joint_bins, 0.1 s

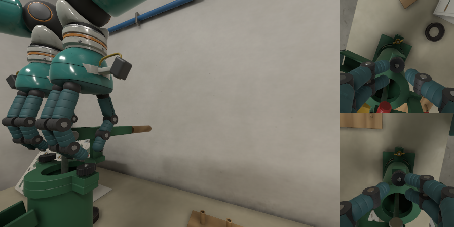R joints 127 -1 -79 63 -67 85 84, 314 243 303, 1 0 -100, -99 -11 -1, 20, tips 0 -19 145, 12 18 147, -12 18 147. L joints 88 108 -67 129 -70 88 61, 311 367 302, 0 1 -100, 94 33 0, 20, tips 0 19 146, 12 -18 147, -12 -18 147. Torso joints 478. Base. Head 25 0. Camera 190 38 355, 91 42 0, 42 -91 0

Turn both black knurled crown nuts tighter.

127 128 127 129 127 127 127 67 128 128 128 128 128 128 128 128 128 126 128 127 129 126 126 135 67 128 128 128 128 128 128 128 128 128 128 128 128 128 128 128
